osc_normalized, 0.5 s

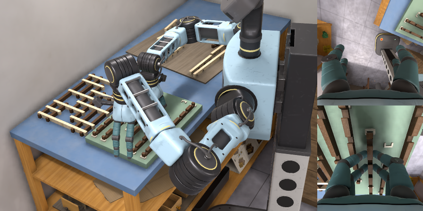R 396 -70 857, 0 0 -100, -94 35 0, 6, tips 18 -11 131, 19 11 131, -19 11 131, -19 -11 131. L 342 330 1086, 0 0 -100, 0 -100 0, 112, tips 19 65 131, 19 -65 131, -19 -65 131, -19 65 131. Base. Camera -12 1232 1911, 23 -77 -60, -97 -24 -6

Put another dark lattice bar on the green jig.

[-0.003, 0.005, -0.078, 0.000, 0.000, 0.000, 1.00, 0.000, 0.000, 0.000, 0.000, 0.000, 0.000, 0.000, 0.000, 0.000, 0.000, 0.000, 0.000, 0.000, 0.000, 0.000, 0.000, 0.000, 0.000, -1.00, 0.000, 0.000, 0.000, 0.000, 0.000, 0.000, 0.000, 0.000, 0.000, 0.000, 0.000, 0.000, 0.000, 0.000, 0.000]
